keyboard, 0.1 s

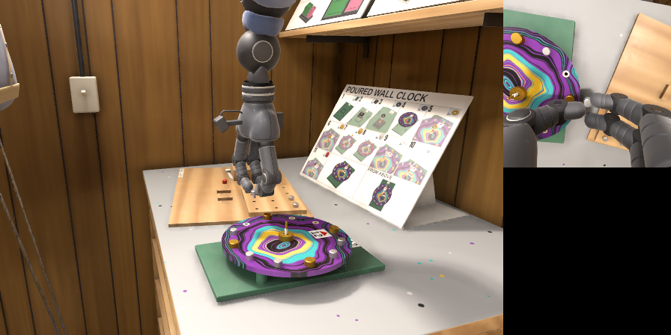R 12 250 724, 0 100 4, -38 -4 92, 2, tips 0 -14 159, 15 14 161, -15 8 159. Camera 337, 0 27 96, 100 0 0

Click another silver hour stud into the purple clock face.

> a4 f3 s12 x2
